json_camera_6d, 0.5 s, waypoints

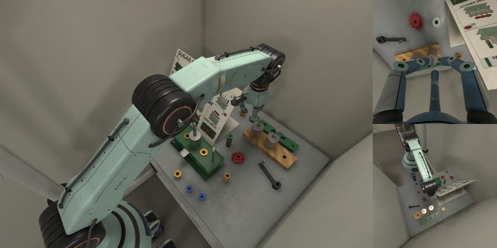R 256 -44 750, 11 55 83, 10 -84 54, 27, tips 0 -21 146, 18 11 147, -19 11 146. Base. Camera 1659, -7 -57 -82
{"arm": {"position": [0.256, -0.044, 0.750], "rotation": [-0.989, -0.024, 0.148, 0.101, -0.836, 0.540], "gripper": 0.027, "thumb": [0.000, -0.021, 0.146], "index": [0.018, 0.011, 0.147], "middle": [-0.019, 0.011, 0.146]}, "base": [0.000, 0.000, 0.000]}

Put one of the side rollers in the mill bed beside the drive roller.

{"arm": {"position": [0.312, -0.033, 0.790], "rotation": [-0.988, -0.037, 0.152, 0.114, -0.833, 0.541], "gripper": 0.027, "thumb": [0.000, -0.022, 0.146], "index": [0.018, 0.010, 0.147], "middle": [-0.018, 0.010, 0.146]}, "base": [0.001, 0.000, 0.000]}
